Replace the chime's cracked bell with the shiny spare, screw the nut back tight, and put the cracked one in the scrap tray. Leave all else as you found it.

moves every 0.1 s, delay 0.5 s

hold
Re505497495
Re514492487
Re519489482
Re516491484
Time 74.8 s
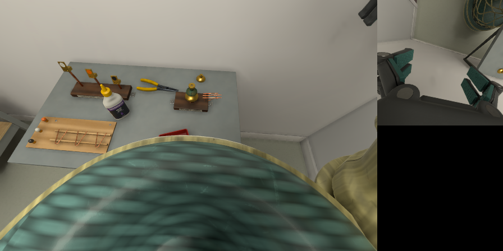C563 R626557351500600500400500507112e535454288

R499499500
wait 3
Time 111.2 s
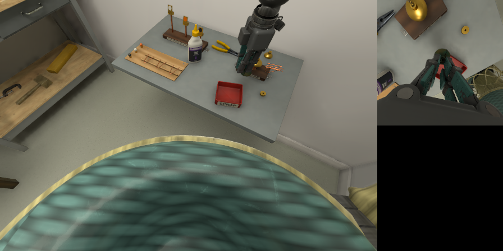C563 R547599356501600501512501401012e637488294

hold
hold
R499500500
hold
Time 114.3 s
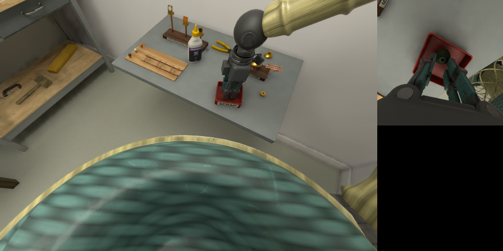C563 R539617346500600500504500400028e627488305

R530480536500504499500e513507493
R531484537500504499500
R532487538500504500500
R532490538500504500500
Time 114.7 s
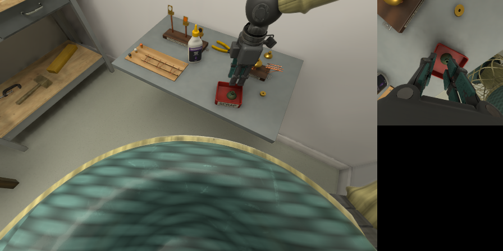C563 R545604353500600501500501400028e632486297

R533494538501504499500e505510505
R533497539501504499500e504511508
R533501539500504499500e502511511
R532505539500504499500e500511514
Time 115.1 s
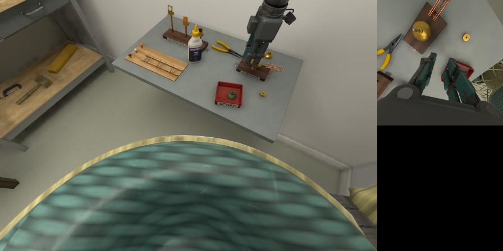C563 R558596369500600500494500400028e639490293

R532510538501504499500e500513515
R530517536501504499500e499515517
R525527531501504500500
R519534524501504500500
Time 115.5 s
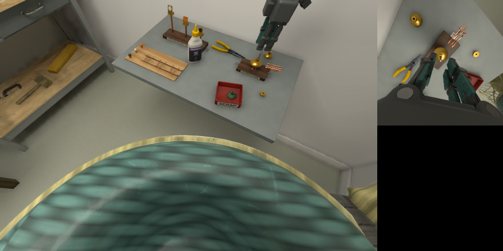C563 R572593386500600500488500401028e641494295

R511532513501503499500
R503525505501502499500
R499513501
R499504500
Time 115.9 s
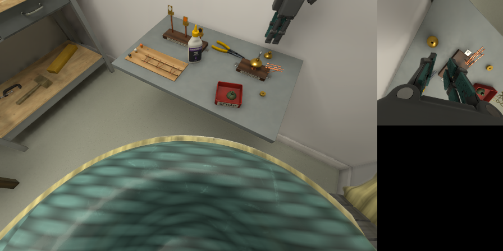C563 R585598402500600499482499402028e641500302

hold
hold
hold
hold
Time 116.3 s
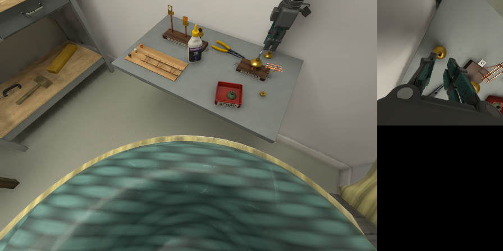C563 R589611407500600500478500402028e641505308

R500507503
R501514505e500509507
R501516504e501510507
R500514501500500500492
R499507500
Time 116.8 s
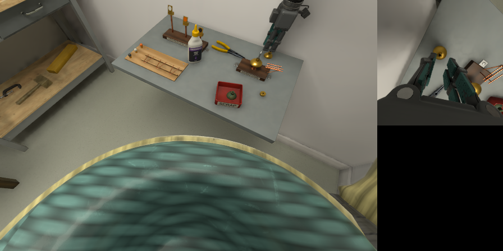C563 R589611407500600500478500402028e640506308

R499503500
R500501500
R500501500500500500480
hold
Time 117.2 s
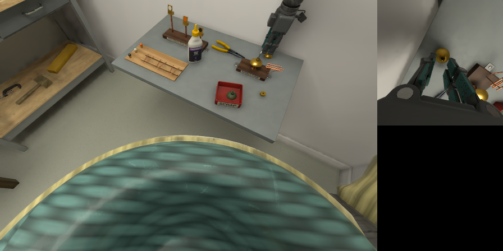C563 R589616408500600500478500402028e640508311

hold
hold
hold
hold
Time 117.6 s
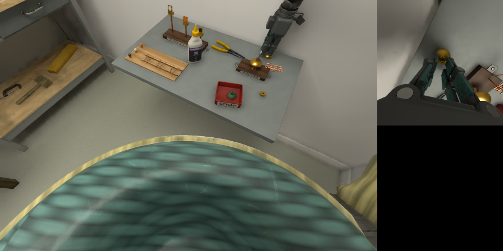C563 R589618408500600500478500402016e640509312

R500488499500499500500
R498477497500497500500
R489467488500495500500
R479463479500493500500e502483483
R474462474500493500500e503482480
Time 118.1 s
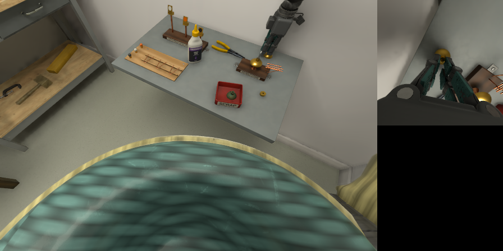C563 R589618408500600500478500402011e640509312

R473465472500492500500e501483482
R473468471499492500500e500484483
R472471470499492500500e499485484
R473478471499493500500e499487487
